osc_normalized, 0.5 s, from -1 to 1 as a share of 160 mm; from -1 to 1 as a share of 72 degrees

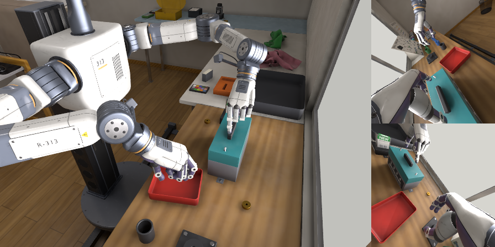R 501 -285 182, 0 0 -100, 88 47 0, 44, tips 15 18 124, 24 76 125, 6 76 125, -10 40 66, -21 39 60. L 591 2 177, 0 0 -100, 0 100 0, 67, tips 15 8 124, 15 -102 125, 6 -44 74, -10 -40 66, -22 -39 60. Base. Camera 692 -637 659, -31 72 -62, 93 37 -3

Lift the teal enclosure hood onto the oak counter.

[0.000, 0.000, 0.000, 0.000, 0.000, 0.000, 0.09, 0.000, 0.000, 0.000, 0.000, 0.000, 0.000, 0.000, 0.000, 0.000, 0.000, 0.000, 0.000, 0.000, 0.000, 0.000, 0.002, 0.001, -0.212, 0.000, 0.000, 0.000, -0.38, 0.000, 0.000, 0.000, 0.000, 0.000, 0.000, 0.000, 0.000, 0.000, 0.000, 0.000, 0.000, 0.000, 0.000, 0.000, 0.000, 0.000, 0.000]
